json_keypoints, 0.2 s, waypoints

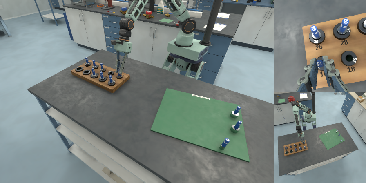R 625 -141 86, 40 8 -91, 21 -98 1, 15. Base. Camera 1169 498 617, -57 -50 -65, -66 75 -1
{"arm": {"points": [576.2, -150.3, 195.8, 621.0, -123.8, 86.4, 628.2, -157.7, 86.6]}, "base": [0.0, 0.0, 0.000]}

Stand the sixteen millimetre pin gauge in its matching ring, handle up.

{"arm": {"points": [576.1, -150.3, 193.8, 619.8, -117.8, 84.3, 629.4, -163.7, 84.6]}}
